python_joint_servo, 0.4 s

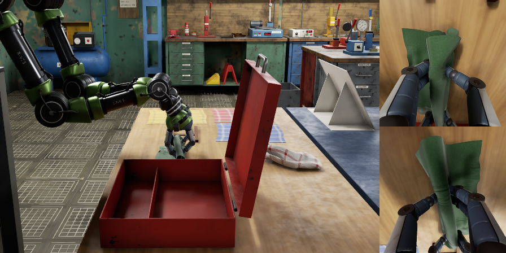R joints -17 15 88 -12 -65 -162, 609 -83 41, 0 0 -100, -100 -1 0, 4, tips 0 -9 142, 12 9 145, -12 14 146. L joints -20 16 86 -14 -64 -159, 602 58 32, 0 0 -100, 100 0 0, 0, tips 0 5 140, 12 -7 144, -12 -10 145. Torso joints 681. Base. Camera 671 -1552 545, -2 96 -27, 100 2 0
right.servo_j([-0.293, 0.268, 1.538, -0.205, -1.133, -2.833])
right.gripper.move(0.004)
right.move_thumb(0.000, -0.009, 0.142)
right.move_index(0.012, 0.009, 0.145)
right.move_middle(-0.012, 0.014, 0.146)
left.servo_j([-0.345, 0.271, 1.506, -0.240, -1.118, -2.769])
left.gripper.move(0.000)
left.move_thumb(0.000, 0.005, 0.140)
left.move_index(0.012, -0.007, 0.144)
left.move_middle(-0.012, -0.010, 0.145)
torso.move(0.681)
base.move(0.000, 0.000, 0.000)

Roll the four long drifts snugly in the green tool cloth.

right.servo_j([-0.293, 0.267, 1.509, -0.207, -1.108, -2.819])
right.gripper.move(0.002)
right.move_thumb(0.000, -0.017, 0.144)
right.move_index(0.012, 0.018, 0.145)
right.move_middle(-0.012, 0.018, 0.145)
left.servo_j([-0.347, 0.275, 1.498, -0.244, -1.116, -2.763])
left.gripper.move(0.002)
left.move_thumb(0.000, 0.017, 0.143)
left.move_index(0.012, -0.018, 0.145)
left.move_middle(-0.012, -0.018, 0.145)
